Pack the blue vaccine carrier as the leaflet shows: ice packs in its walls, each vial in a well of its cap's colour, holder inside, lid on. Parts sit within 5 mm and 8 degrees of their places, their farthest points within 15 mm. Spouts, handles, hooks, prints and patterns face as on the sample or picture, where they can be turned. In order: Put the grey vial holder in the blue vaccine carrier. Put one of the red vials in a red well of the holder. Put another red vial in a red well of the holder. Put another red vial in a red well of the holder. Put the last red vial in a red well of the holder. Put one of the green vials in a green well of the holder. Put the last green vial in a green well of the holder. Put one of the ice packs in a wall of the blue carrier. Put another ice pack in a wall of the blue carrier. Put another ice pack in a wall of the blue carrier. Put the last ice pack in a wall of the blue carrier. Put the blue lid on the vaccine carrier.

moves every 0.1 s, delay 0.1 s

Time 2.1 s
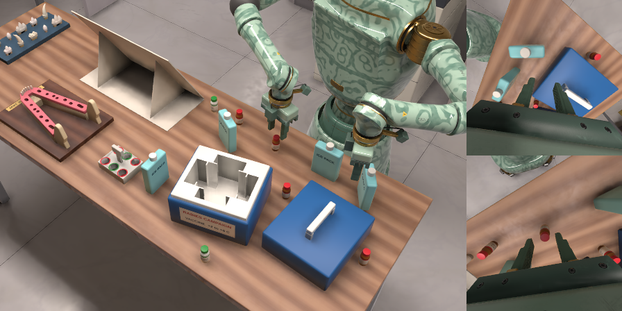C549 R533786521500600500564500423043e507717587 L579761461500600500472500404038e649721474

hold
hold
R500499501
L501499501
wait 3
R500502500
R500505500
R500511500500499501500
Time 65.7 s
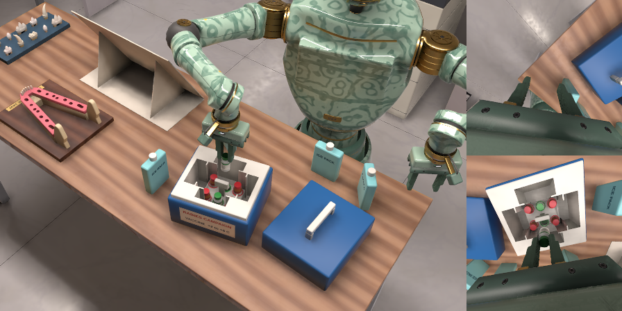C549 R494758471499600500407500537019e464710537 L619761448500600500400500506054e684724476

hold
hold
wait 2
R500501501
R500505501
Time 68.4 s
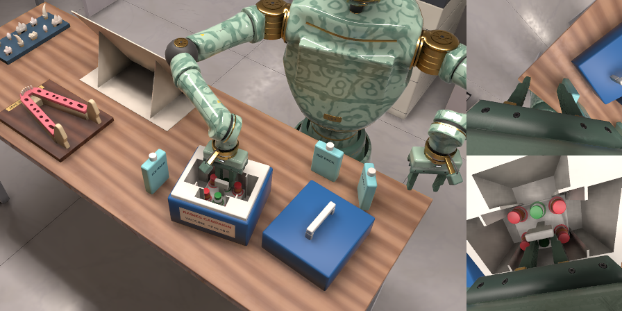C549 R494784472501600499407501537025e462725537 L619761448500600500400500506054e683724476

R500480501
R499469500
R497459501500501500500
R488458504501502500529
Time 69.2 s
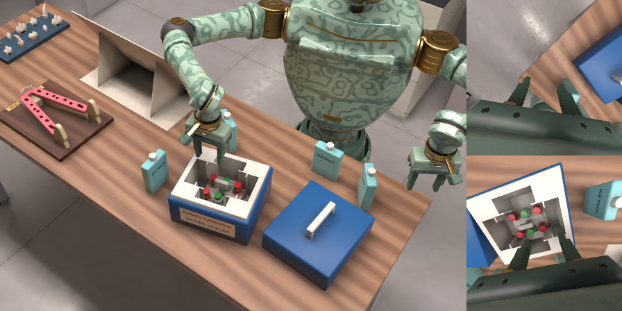C549 R477760476501600499410501544054e458713546 L619761448500600500400500506054e683724476

R437498518501506501500
R438503518501506501500
R441508517501505501500
R453512514501505501500
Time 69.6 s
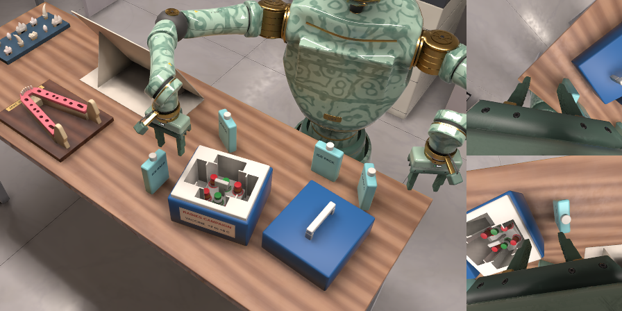C549 R452761483501600500414501551054e454713555 L619761448500600500400500506054e684724476

R471514509500504501500
R486513504
R495508501
R499504501
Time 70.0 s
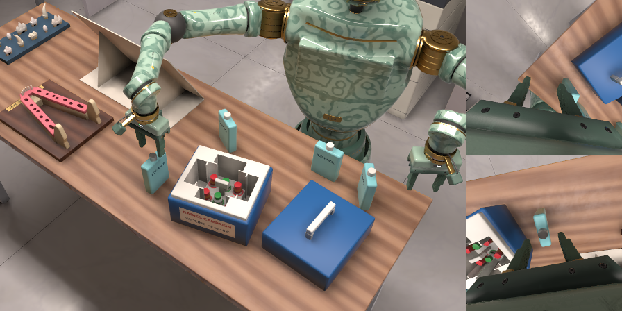C549 R443767485500600500416500554054e454716557 L619761448500600500400500506054e684724476

hold
hold
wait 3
R501501500500501500500
R501504499
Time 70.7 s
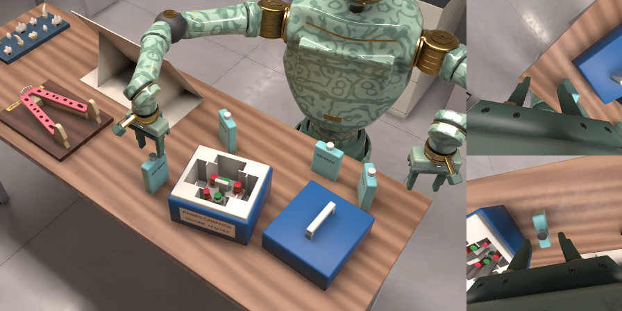C549 R443767485500600500416500554054e453716557 L619761448500600500400500506054e683724476

R501513498500501499500
R502521498499501499500
R501523499
R501519500
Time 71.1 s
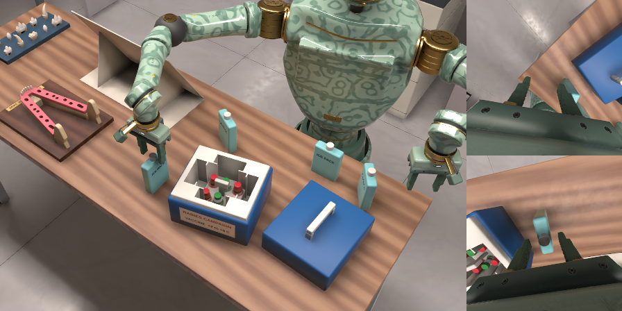C549 R444775484501600499417501555054e453719556 L619761448500600500400500506054e683724476

R501512500
R500506500
hold
hold
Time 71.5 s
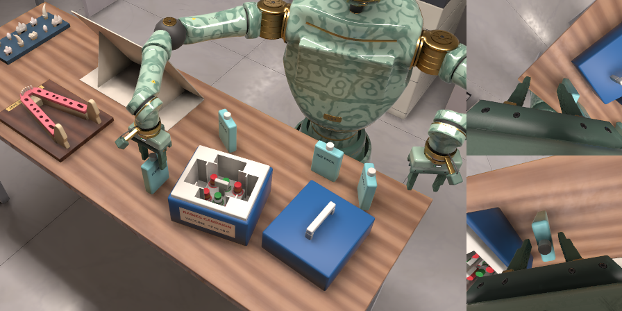C549 R444778484501600499417501556054e453721556 L619761448500600500400500506054e683724476

R501499501500500500467
hold
hold
hold
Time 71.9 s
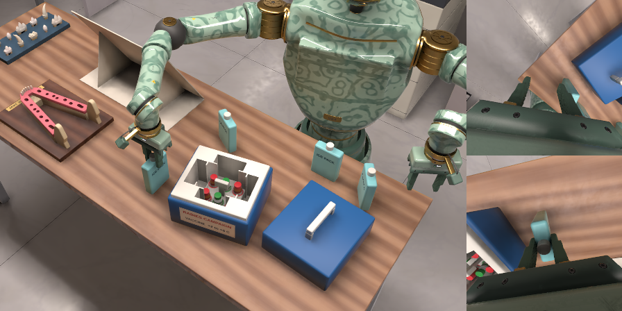C549 R444778484501600499417501556028e453721556 L619761448500600500400500506054e683724476

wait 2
R500497500500500500490
R500493500
R500481500
R501468501501499500500
R503450499501497500500
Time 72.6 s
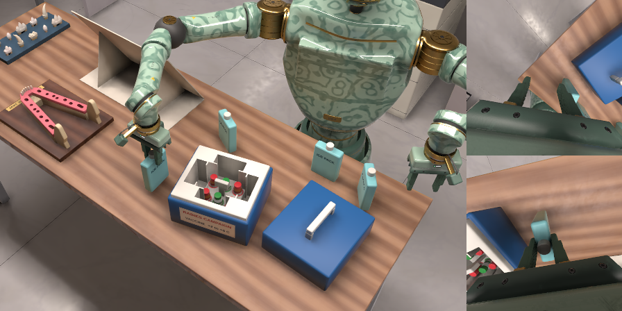C549 R444771484501600500416501555027e454718556 L619761448500600500400500506054e683724476

R506437497501495500500
R513432493497494504500
R519436490493493507500
R529450487493493506500
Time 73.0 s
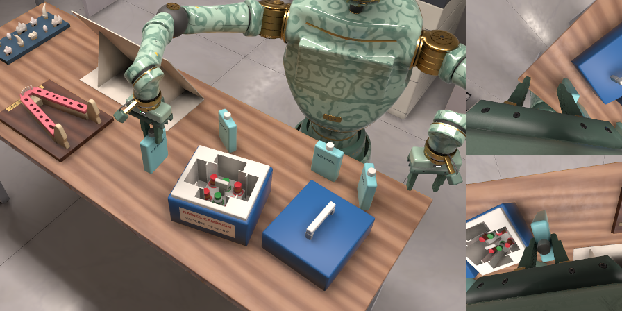C549 R449746482496600496412498548027e456706554 L619761448500600500400500506054e683724476

R538467484496493503500
R548486480500494499500
R553501480502494497500
R542512486504495496500
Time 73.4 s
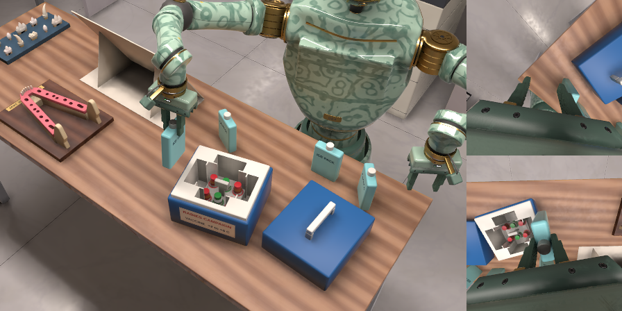C549 R467738474496600494408498539027e461701547 L619761448500600500400500506054e683724476

R525516493505496496500
R511513498504498497500
R504506500502500499500
R501501501
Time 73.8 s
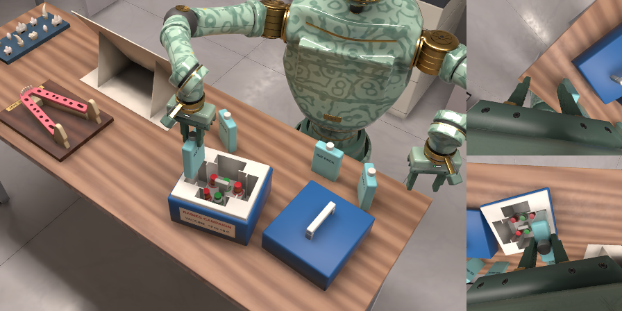C549 R474744472500600500407500536027e463703542 L619761448500600500400500506054e683724476

R500499501500500500500
hold
hold
hold
R500500502500500499500
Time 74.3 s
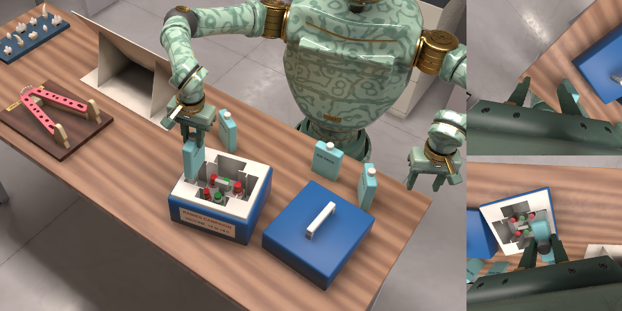C549 R474744472500600500407500536027e463703542 L619761448500600500400500506054e683724476

R500503502
R500508502
R501512501
R501522501500499499500
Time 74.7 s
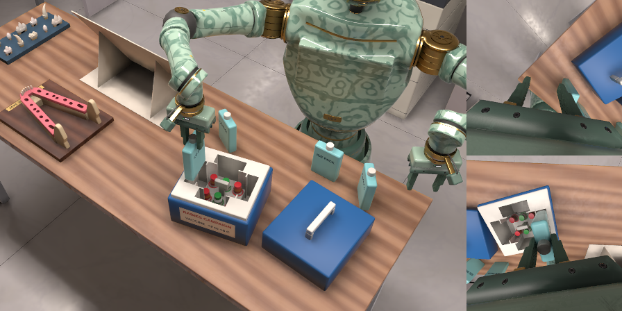C549 R474748472501600500407501536027e462705543 L619761448500600500400500506054e683724476

R501531501
R500540502500500500500
R500543502
R501536501
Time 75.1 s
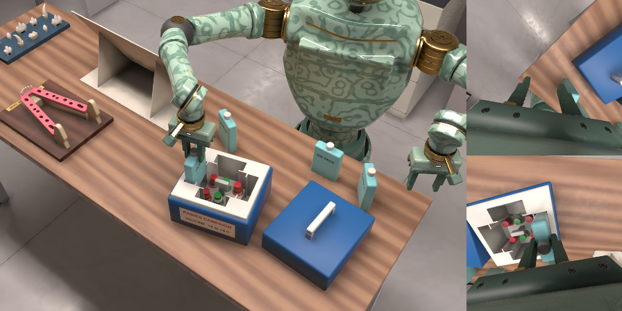C549 R474764472501600500407501536027e460714544 L619761448500600500400500506054e683724476

R501525501
R501513501
R500505501
hold
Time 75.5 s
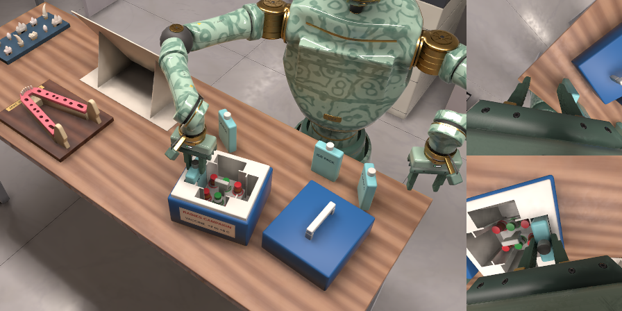C549 R474772472501600500407501536027e459718544 L619761448500600500400500506054e683724476

hold
hold
R501499501500500500514
hold
hold
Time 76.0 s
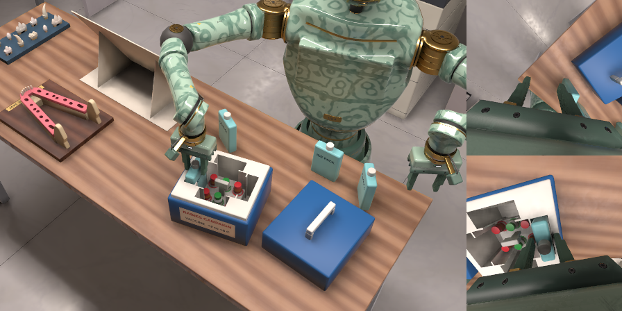C549 R474772472501600500407501536041e459718544 L619761448500600500400500506054e683724476

hold
R500499500
R500497500
R500490501
R500480501
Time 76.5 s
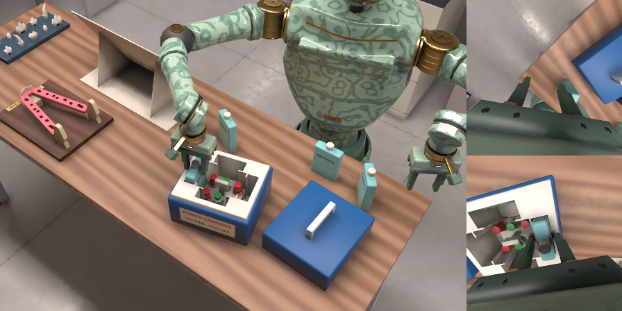C549 R474770472501600500407501536041e459718543 L619761448500600500400500506054e683724476

R503474501500498500500
R508473502500495500500
R521477505500491500512
R540483509500486500500
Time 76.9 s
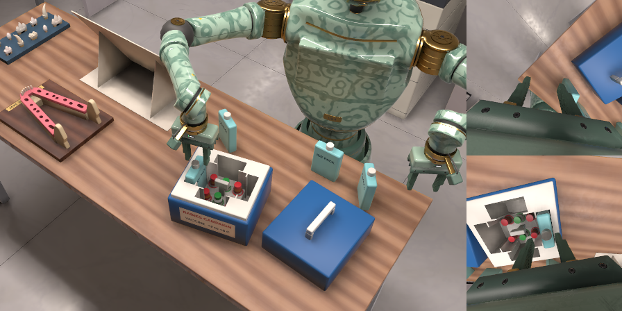C549 R478760473501600500404501529049e460712543 L619761448500600500400500506054e683724476

R554488513500482500500
R561492514500480500500
R564496515500478500500
R565498515500476499500
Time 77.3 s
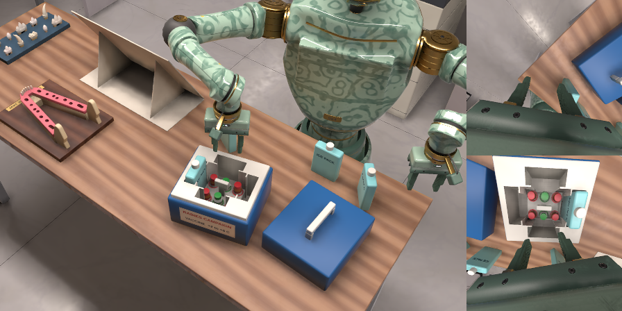C549 R502756479500600500400500501053e463709540 L619761448500600500400500506054e683724476

R565499515500474499500
R565499515500474499500
R565499515500474499500
R565500515500474499500
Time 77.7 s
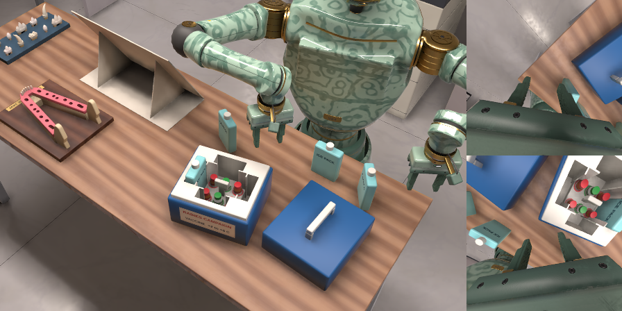C549 R529756486500600500407500464053e471708529 L619761448500600500400500506054e683724476

R565501515500474499500
R565503516500476499500
R563507515500478500500
R558513514500479500500
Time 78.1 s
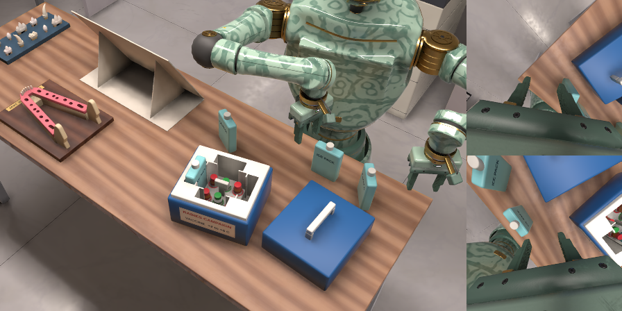C549 R555758492499600500425500434053e488707517 L619761448500600500400500506054e683724476

R546518511500482499500
R528520507500486499500
R513517503500491499500
R504510501
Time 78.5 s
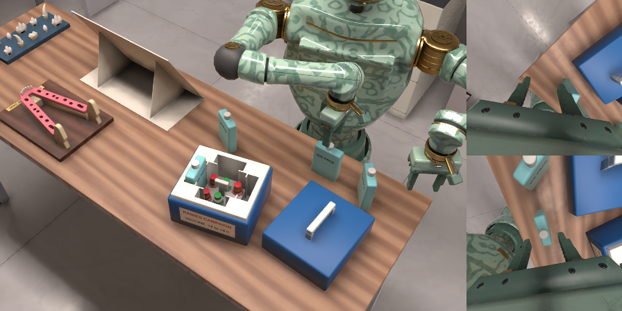C549 R568765495499600500440500420053e498710511 L619761448500600500400500506054e683724476

R501504500
hold
hold
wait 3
R500501501
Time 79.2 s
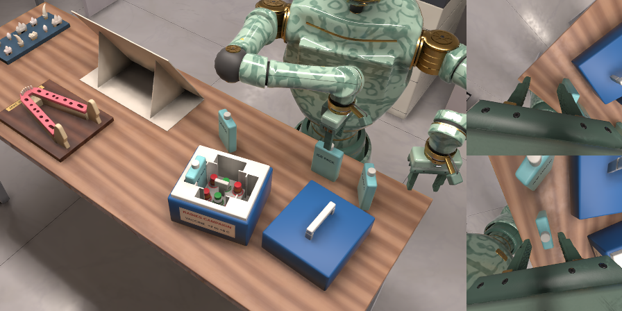C549 R569767495500600500441500420053e498711510 L619761448500600500400500506054e683724476

R499505501
R498514502500499500500
R497522502
R497524502
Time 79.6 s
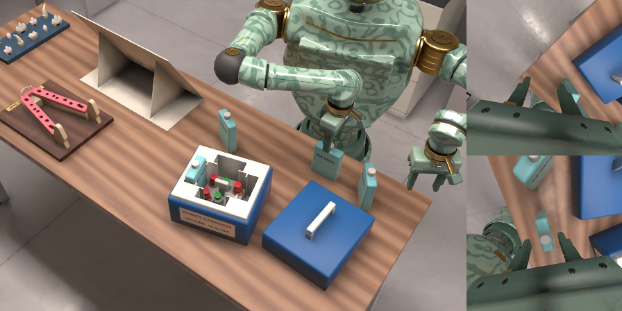C549 R568772495500600500441500419053e497715510 L619761448500600500400500506054e683724476

R499521502
R500513501
R500506500
R500501500
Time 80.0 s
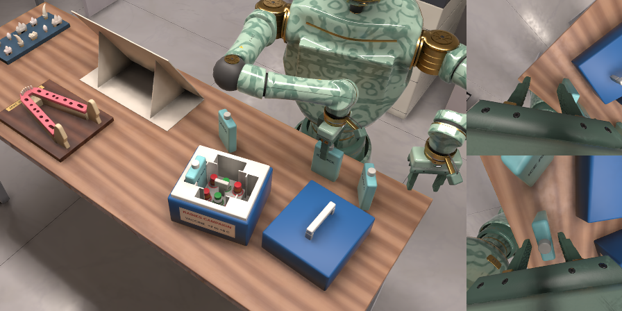C549 R567778496500600500441500419053e497718510 L619761448500600500400500506054e683724476

hold
R500499501500500500467
hold
hold
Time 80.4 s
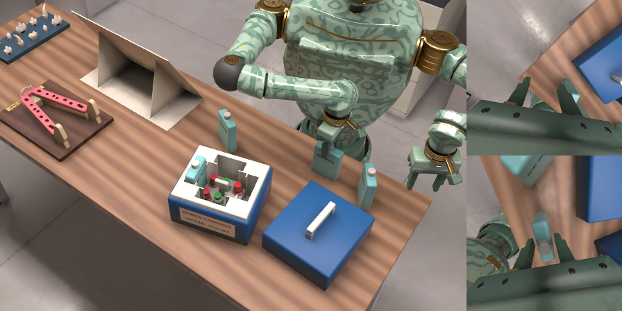C549 R567778496500600500441500419027e497718510 L619761448500600500400500506054e683724476

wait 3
R500498500499500500490
R500495500
R500485501500499500500 L499499502
R500473501 L496499504
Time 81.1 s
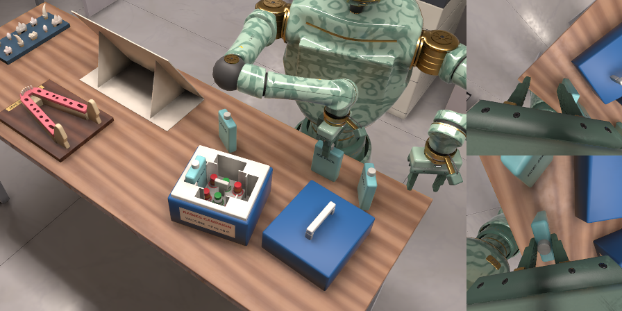C549 R567776496500600500442500419027e497717510 L619761448500600500400500506054e683724476

R497457500501498499500 L490499510
R492445499501497499500 L481499518
R484441496497496498500 L469499529
R477444494493496497500e478473520 L459499537500499500500
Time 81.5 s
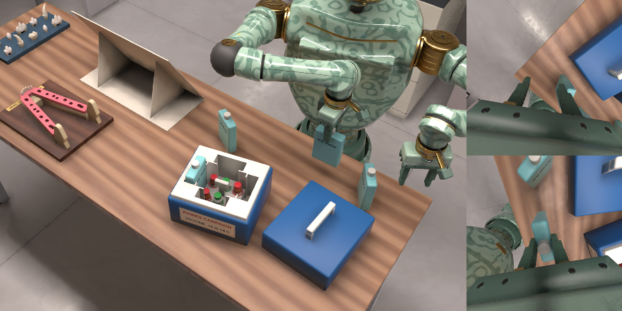C549 R564756495502600500445501416027e493704514 L611761455500600500400500506054e679723473

R468452491491496497500e469481525 L455502540
R460462490492496498500e467484528 L458507537
R451472489494495500500 L471512526
R444482488497495502500 L485516515
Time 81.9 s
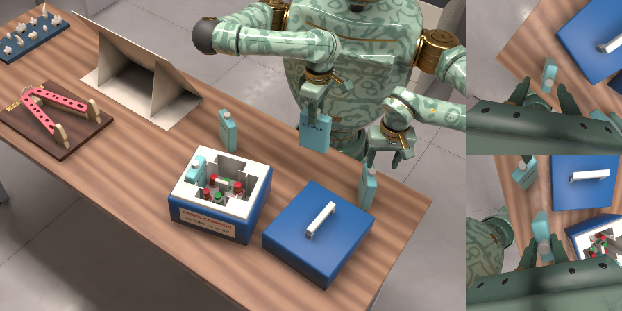C549 R548739491505599489451493413027e480697526 L594764470500600500400500505054e665721467

R440491487499495503500 L494512506
R437497487501495504500 L498506502
R436500488502495504500
R436503488503496504500
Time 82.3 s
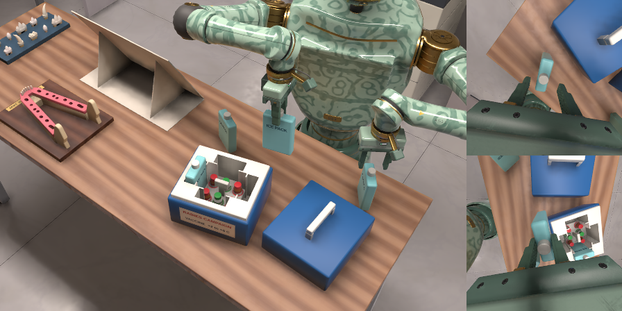C549 R522737485503599490458492410027e468697539 L593767471500600500400500505054e664724467

R439506489504496504500
R445510490505496503500
R461513494505497501500 L501500501
R478514497505498500500
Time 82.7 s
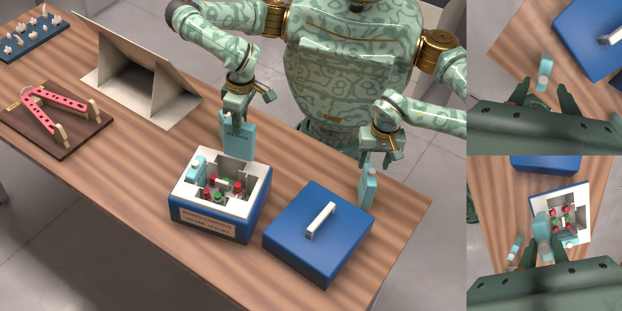C549 R500741481500600496463497407027e464698544 L593767471500600500400500505054e664724467

R491510499
R498505500502500501500
hold
hold
